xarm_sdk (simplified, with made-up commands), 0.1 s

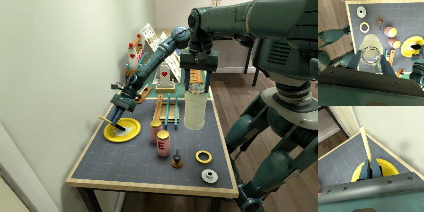R 710 -105 825, 58 57 -58, 70 -71 0, 9. L 387 46 1026, 1 -3 -100, 87 -50 2, 54. Base. Camera 586 569 1316, -11 -83 -54, -99 16 -5
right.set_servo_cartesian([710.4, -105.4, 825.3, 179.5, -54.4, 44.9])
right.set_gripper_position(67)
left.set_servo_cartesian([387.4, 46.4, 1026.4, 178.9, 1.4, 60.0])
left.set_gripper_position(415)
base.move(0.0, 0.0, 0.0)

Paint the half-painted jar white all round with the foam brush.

right.set_servo_cartesian([710.3, -105.4, 823.3, 179.5, -54.4, 44.9])
right.set_gripper_position(0)
left.set_servo_cartesian([387.3, 46.3, 1027.3, 178.9, 1.4, 60.0])
left.set_gripper_position(339)
base.move(-0.1, 0.3, 0.0)
